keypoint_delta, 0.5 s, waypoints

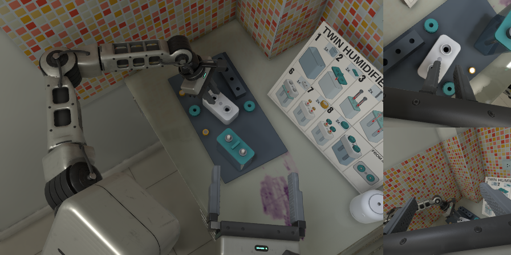R 67 563 119, 5 10 99, 98 17 -7, 110. L 11 992 457, 40 89 -19, -41 -1 -91, 24. Base. Camera 1108, -5 94 34, 100 5 0

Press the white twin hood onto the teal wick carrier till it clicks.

R500500500 L512498491498501501500499500 B500500500
